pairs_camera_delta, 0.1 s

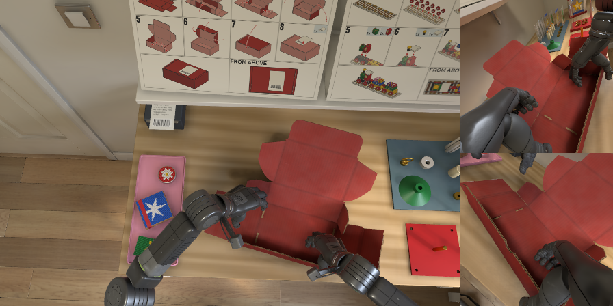R 243 304 1097, -15 55 82, -15 -83 53, 69, tips 16 2 124, 21 88 126, 5 85 124, -12 83 121, -27 86 109. L 55 171 1040, 13 48 87, -79 58 -19, 70, tips 15 -4 124, 21 -89 125, 4 -89 125, -12 -90 122, -27 -90 109. Base. Camera 1163, -1 -33 -94

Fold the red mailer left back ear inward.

R: position x=+1 y=+5 z=+7 rotation rx=-1.2 ry=-0.2 rz=+0.1 grip=+1 thumb thumb_x=-1 thumb_y=+2 thumb_z=+0 index index_x=+0 index_y=+1 index_z=+0 middle middle_x=+0 middle_y=+3 middle_z=+1 ring ring_x=+0 ring_y=+1 ring_z=+0 little little_x=+0 little_y=+0 little_z=+0 | L: position x=-18 y=-11 z=+18 rotation rx=-2.6 ry=-1.5 rz=-9.0 grip=+1 thumb thumb_x=+0 thumb_y=+0 thumb_z=+0 index index_x=+0 index_y=+0 index_z=+0 middle middle_x=+0 middle_y=+1 middle_z=+0 ring ring_x=+0 ring_y=+0 ring_z=+0 little little_x=+0 little_y=-2 little_z=-1 | base forward=+0 left=+0 turn_left=+0.0
